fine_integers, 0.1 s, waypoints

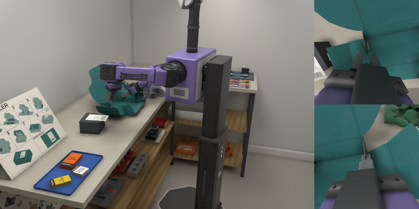R 575 -94 52, 82 16 -55, 19 -98 1, 2. L 527 124 103, 30 6 -95, -16 -98 -12, 26. Base. Camera -544 1547 768, 43 -82 -37, -88 -47 1
57460,-9379,5160,-26793,-2664,-14474,188,52716,12405,10280,-30037,2670,-4565,2602,0,0,0

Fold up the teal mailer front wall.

57532,-9415,5045,-26790,-2655,-14491,0,53077,12451,10391,-29401,7358,-2898,2602,-2,0,5
